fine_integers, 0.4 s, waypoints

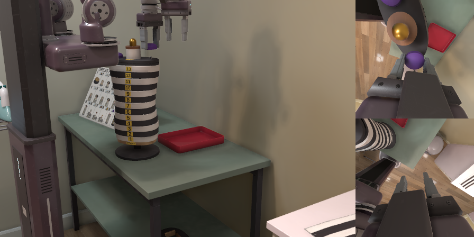R 300 -291 1226, 1 0 -100, 61 -79 0, 45. L 326 -77 1179, 0 1 -100, 99 12 0, 49. Base. Camera -551 -1479 1366, 56 78 -28, 81 -59 -1
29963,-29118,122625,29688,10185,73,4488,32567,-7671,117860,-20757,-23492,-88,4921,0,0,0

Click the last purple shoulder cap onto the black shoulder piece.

30025,-29069,122616,29681,10181,83,4488,32593,-7697,117422,-20777,-23499,-56,3972,-7,-1,-1
